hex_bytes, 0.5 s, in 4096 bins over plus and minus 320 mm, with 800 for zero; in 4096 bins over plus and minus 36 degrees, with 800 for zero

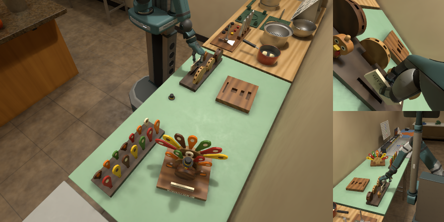R 198 834 1023, -11 98 -14, 81 0 -58, 2, tips 16 37 124, 21 55 126, 4 54 125. Base. Camera 920, 1 80 60, 100 -1 0

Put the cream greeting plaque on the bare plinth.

7689435FA7E47DD7CAFFF800800800800800800800800800800800800
